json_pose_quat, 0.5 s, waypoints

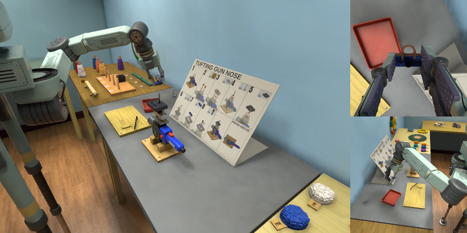R 706 110 158, 37 8 -92, 79 -56 27, 37. Base. Camera 261 -691 476, 49 72 -49, 83 -56 0
{"arm": {"position": [0.706, 0.110, 0.158], "rotation": [0.053, 0.862, 0.467, 0.188], "gripper": 0.037}, "base": [0.000, 0.000, 0.000]}

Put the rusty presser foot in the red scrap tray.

{"arm": {"position": [0.695, 0.164, 0.073], "rotation": [0.011, 0.744, 0.668, 0.028], "gripper": 0.030}}
